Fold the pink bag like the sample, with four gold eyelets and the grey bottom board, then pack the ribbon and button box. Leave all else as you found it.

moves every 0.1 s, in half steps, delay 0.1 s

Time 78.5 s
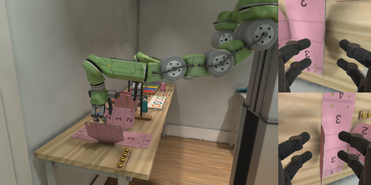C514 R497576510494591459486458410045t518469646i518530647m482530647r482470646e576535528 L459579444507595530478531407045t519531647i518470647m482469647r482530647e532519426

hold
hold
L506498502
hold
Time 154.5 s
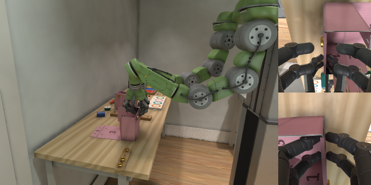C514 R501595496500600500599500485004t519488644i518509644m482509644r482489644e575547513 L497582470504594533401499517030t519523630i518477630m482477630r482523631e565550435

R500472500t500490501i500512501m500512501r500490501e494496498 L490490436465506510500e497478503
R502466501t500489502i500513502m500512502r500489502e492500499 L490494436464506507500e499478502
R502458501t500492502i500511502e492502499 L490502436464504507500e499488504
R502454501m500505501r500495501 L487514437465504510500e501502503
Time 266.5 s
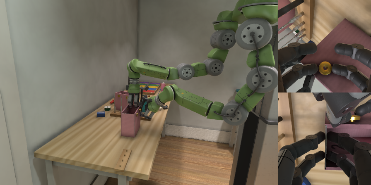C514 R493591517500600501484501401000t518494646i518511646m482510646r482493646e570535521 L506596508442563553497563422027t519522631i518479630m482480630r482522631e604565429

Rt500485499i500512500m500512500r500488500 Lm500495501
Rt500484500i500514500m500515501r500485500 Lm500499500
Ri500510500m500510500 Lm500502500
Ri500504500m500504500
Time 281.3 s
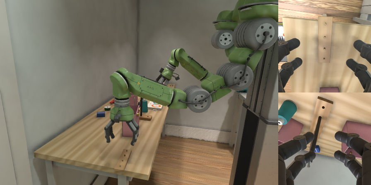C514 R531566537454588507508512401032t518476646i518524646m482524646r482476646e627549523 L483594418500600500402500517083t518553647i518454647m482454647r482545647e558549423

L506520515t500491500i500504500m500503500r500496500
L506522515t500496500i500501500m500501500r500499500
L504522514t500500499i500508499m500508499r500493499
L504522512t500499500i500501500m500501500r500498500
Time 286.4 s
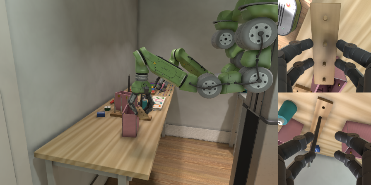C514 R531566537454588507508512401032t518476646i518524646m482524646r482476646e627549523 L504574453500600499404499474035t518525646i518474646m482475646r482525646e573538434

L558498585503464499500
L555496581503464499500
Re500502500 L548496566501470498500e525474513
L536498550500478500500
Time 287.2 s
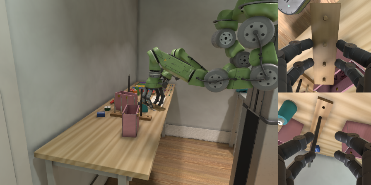C514 R531566537454588507508512401032t518476646i518524646m482524646r482476646e627549523 L519574476500600500418500443035t518525646i518474646m482475646r482525646e584533439

hold
hold
L503498499 B499496500
B498489499
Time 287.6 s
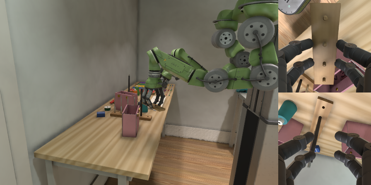C514 R531566537454588507508512401032t518476646i518524646m482524646r482476646e627549523 L519574475500600500418500443035t518525646i518474646m482475646r482525646e584533439

B497481499
B497474498
L503498509498500499500 B496466497
L504498508 B494459497
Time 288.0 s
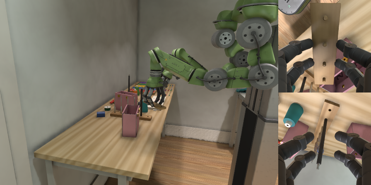C514 R534566545454588508507512401032t518476646i518524646m482524646r482476646e629549530 L522574484500600501417500444035t518525646i518474646m482475646r482525646e586533446

B493453497
B493449496
B492444496
B492440496
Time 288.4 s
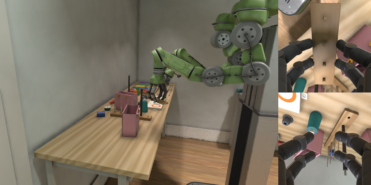C514 R541566567454588508506512401032t518476646i518524646m482524646r482476646e635549549 L528574505500600500417500445035t518525646i518474646m482475646r482525646e591532465

B491437496
B491436495
B491434495
B491435495
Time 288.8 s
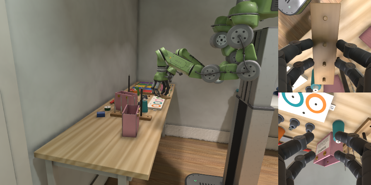C514 R550566594454588508505512401032t518476646i518524646m482524646r482476646e644549574 L536574532500600500416500446035t518525646i518474646m482475646r482525646e599532491

B491436495
B491438495
B492440496
B492444496
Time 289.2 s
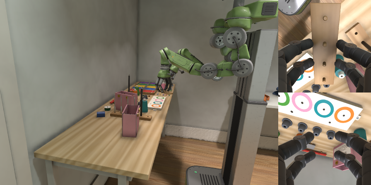C514 R560566621454588509504512401032t518476646i518524646m482524646r482476646e653549600 L545574560500600500415500447035t518525646i518474646m482475646r482525646e607532518

B493449496
B493454497
B494461498
B495468498
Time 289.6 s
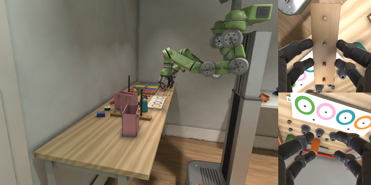C514 R567567643454588509503512401032t518476646i518524646m482524646r482476646e661549621 L552574582500600500415500448035t518525646i518474646m482475646r482525646e614532540

B497475498
B498482498
B499490499
B500496498
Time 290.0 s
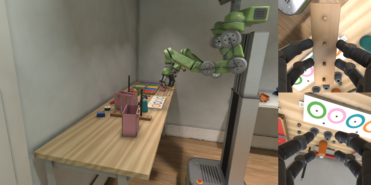C514 R571566653454588510502512401032t518476646i518524646m482524646r482476646e665549632 L556574592500600500415500448035t518525646i518474646m482475646r482525646e618532551

B504495494
B509488486
B514479477
B519471469
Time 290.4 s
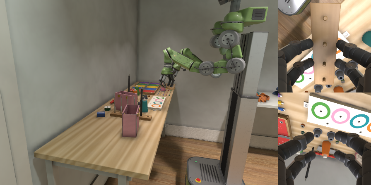C514 R572566657454588512499513401032t518476646i518524646m482524646r482476646e665549636 L555573597500600501413501450035t518525646i518474646m482475646r482525646e616532555

B523464461
B527458455
B529453449
B532449444
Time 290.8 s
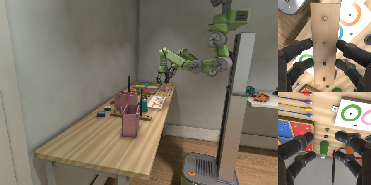C514 R575566688456588516487512402032t518476646i518524646m482524646r482476646e666549652 L551574630500600500408500461035t518525646i518474646m482475646r482525646e608532578

B534446440
B536442437
B537440434
B537439433
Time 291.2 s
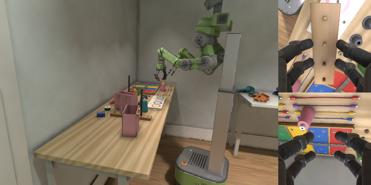C514 R587566729460588524470512405032t518476646i518524646m482524646r482476646e670549677 L553574676500600500402500478035t518525646i518474646m482475646r482525646e600532614

B538438433
B537440435
B536441436
B534445440
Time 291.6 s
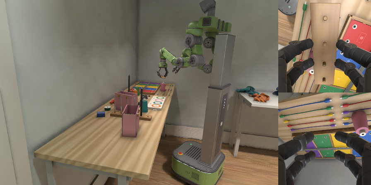C514 R609567772465588531452512413032t518476646i518524646m482524646r482476646e680549705 L565574727500600499400500498035t518525646i518474646m482475646r482525646e599532656

B532449444
B529454449
B526459455
B523465462
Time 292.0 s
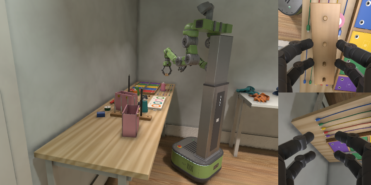C514 R630567800470588536440512421032t518476647i518524646m482524646r482476646e692549726 L580574762500600499401500512035t518525646i518474646m482475646r482525646e604532692

B518473469
B513480477
B509487485
hold
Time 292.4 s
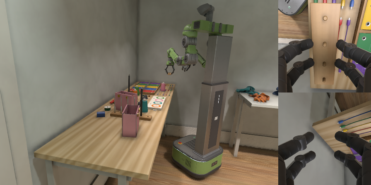C514 R647567818474588539432512427032t518476646i518524646m482524646r482476646e701549737 L594574785500600499402500522035t518525646i518474646m482475646r482525646e610532711

hold
hold
hold
Li500519493r500483495
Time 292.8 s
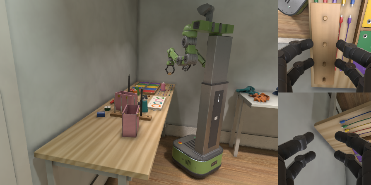C514 R647566818474588539432512428032t518476646i518524646m482524646r482476646e702549738 L594574785500600500403500523035t518525646i518474646m482475646r482525646e611532714

hold
hold
hold
hold
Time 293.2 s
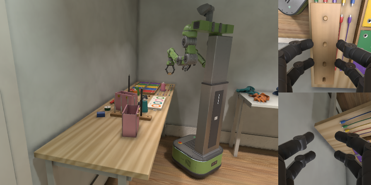C514 R648566819474588539432512428032t518476646i518524646m482524646r482476646e702549739 L594574786500600499403500523035t518525646i518475646m482475646r482525646e611532714

L499498496
hold
L499508504
L499528516
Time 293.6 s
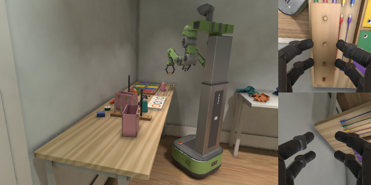C514 R648566818474588539432512428032t518476646i518524646m482524646r482476646e702549739 L594574786500600500403500523035t518525646i518475646m482475646r482525646e611532714

L496550530
L494572542
L493586548
L492594550
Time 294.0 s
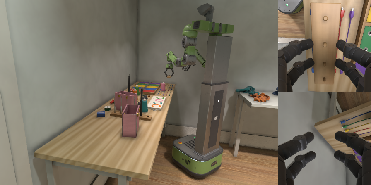C514 R648566819474588539432512428032t518476646i518524646m482524646r482476646e702549739 L593586793500600499403501523035t518525646i518475646m482475646r482526646e610537719

L493594546
L497594535
L498588520504502501500
L500580506
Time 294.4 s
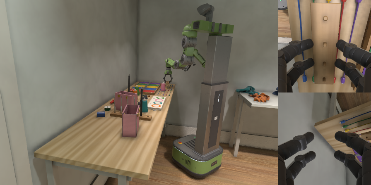C514 R648566819474588539432512428032t518476646i518524646m482524646r482476646e702549739 L592606803501600499403501523035t518525646i518475646m482475646r482526646e608543727

L500566500
L501550496
L501530496
hold
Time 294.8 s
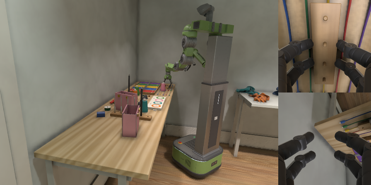C514 R648566819474588539432512428032t518476646i518524646m482524646r482476646e702549739 L591619803500600499403500523035t518525646i518475646m482475646r482526646e608547728

L501502498
hold
L501498498
Lt500493498i500510497m500510497r500490498
Lt500499500i500501500m500501500r500499500
Lt500501500i500499500m500499500r500501500
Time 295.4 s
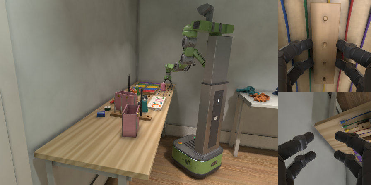C514 R648566819474588539432512428032t518476646i518524646m482524646r482476646e702549739 L592620803500600500403500523035t518525646i518474646m482475646r482526646e608548728

Lt500501500i500499500m500499500r500501500
Lt500502500i500499500m500498500r500502500
Lt500502500i500498500m500498500r500502500
Lt500508500i500492500m500492500r500508500
Lt500513500i500487500m500487500r500513500
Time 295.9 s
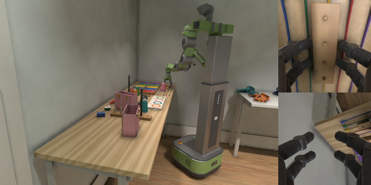C514 R648566819474588539432512428032t518476646i518524646m482524646r482476646e702549739 L591620803500600500403500523040t518528646i518472646m482472646r482528646e608548728

Lt500517500i500483500m500483500r500517500
Lt500513500i500486500m500486500r500514500
hold
Li500496500
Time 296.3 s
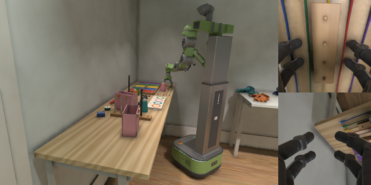C514 R648566819474588539432512428032t518476646i518524646m482524646r482476646e702549739 L591620803500600500403500523076t518546647i518454646m482454647r482546646e608548728

hold
hold
L501490498
L501470498
L501450498
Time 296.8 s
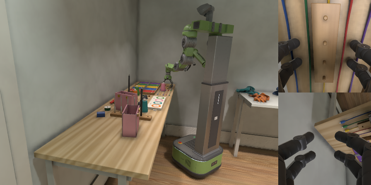C514 R648566819474588539432512428032t518476646i518524646m482524646r482476646e702549739 L591619803500600500403500523079t518548646i518452646m482452646r482548646e608548728

L499434497
L496428494500506500500
L491434489500514500500
L485442482500522500500
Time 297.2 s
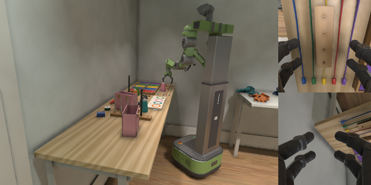C514 R648566819474588539432512428032t518476646i518524646m482524646r482476646e702549739 L591605802500600501404500526079t518548646i518452646m482452646r482548646e608545727

L476450477498530499500
L473456474498534499500
L475460475500536500500
L475464473500536500500
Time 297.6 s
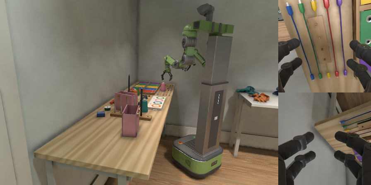C514 R648566819474588539432512428032t518476646i518524646m482524646r482476646e702549739 L586595798500600501412500547080t518548646i518452646m482452646r482548646e607542724

L475464473498536499500
L475464473497534501500
L475464475499534502500
L475464475500536500500
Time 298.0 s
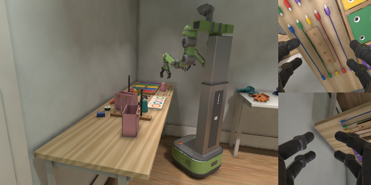C514 R648566819474588539432512428032t518476647i518524646m482524646r482476646e702549739 L581588793500600500427500568080t518548646i518452646m482452646r482548646e605541722

L475464475500534500500
L477466475500532500500
L481472481498526499500
L488482485498516499500
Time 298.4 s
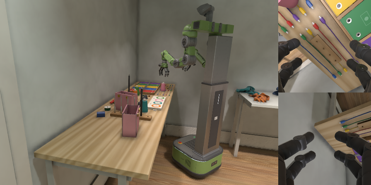C514 R648566819474588539432512428032t518476646i518524646m482524646r482476646e702549739 L575580788500600501446499584080t518548646i518452646m482452646r482548646e604539719

L496492492499508502500
hold
L503500499500500500500
hold
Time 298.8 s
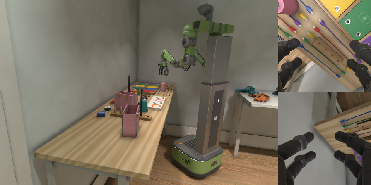C514 R648566819474588539432512428032t518476646i518524646m482524646r482476646e702549739 L574579787500600500451500587080t518548646i518452646m482452646r482548646e604538719

L501498498
B500501502
B501506510
B501514522
B501523534
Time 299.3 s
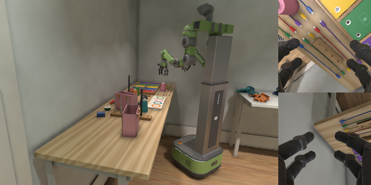C514 R646566818473588539433512427032t518476646i518524646m482524646r482476646e700549739 L573579786500600500449500586080t518548646i518452646m482452646r482548646e602538718

B502531546
B502537556
B502543565
B501547570
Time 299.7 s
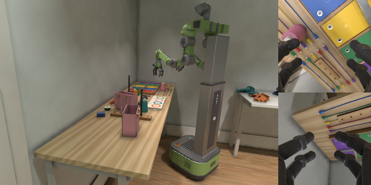C514 R620566808469588535443512419032t518476646i518524646m482524646r482476646e685549736 L552579766500600500439500579080t518548646i518452646m482452646r482548646e590538703

B501550576
B501551579
B501552580
B501551578
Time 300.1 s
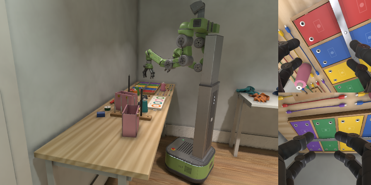C514 R580566783462588527462512408032t518476646i518524646m482524646r482476646e659549726 L523579727500600500423500564080t518548646i518452646m482452646r482548646e574538674

B501550576
B501546570
B501542563
B502536554
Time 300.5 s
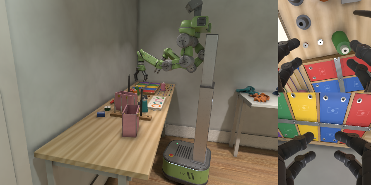C514 R546566749457588519483512402032t518476647i518524646m482524646r482476646e636549712 L502579682500600500411500545080t518548646i518452646m482452646r482548646e565538641

B502529544
B501521533
B501513521
B501505509
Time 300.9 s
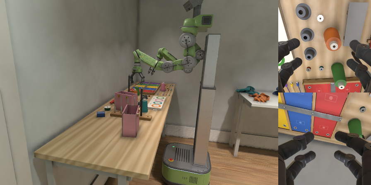C514 R530566724455588513496513401032t518476646i518524646m482524646r482476646e623549700 L495579652500600501405500533080t518548646i518452646m482452646r482548646e562538621

hold
hold
hold
hold
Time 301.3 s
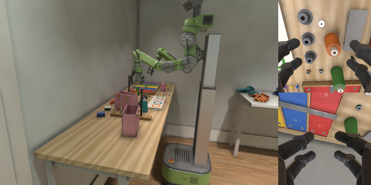C514 R528566722455588512498512401032t518476646i518524646m482524646r482476646e622549699 L495579650500600500405500531080t518548646i518452646m482452646r482548646e562538619

hold
L480500489
L456500486
L432498482
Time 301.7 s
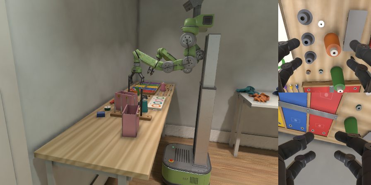C514 R528566722454588512498512401032t518476646i518524646m482524646r482476646e622549699 L493579649500600500405500531080t518548646i518452646m482452646r482548646e561538619

L418500479
L411500477
L411500475
L425498477
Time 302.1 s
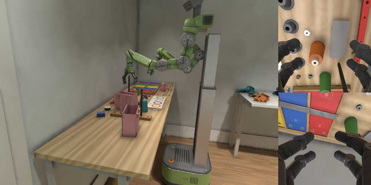C514 R528566722454588512498512401032t518476646i518524646m482524646r482476646e622549699 L477579645501600500405501531080t518548646i518452646m482452646r482548646e547535620

L447496482
L474496489
L493498496
hold
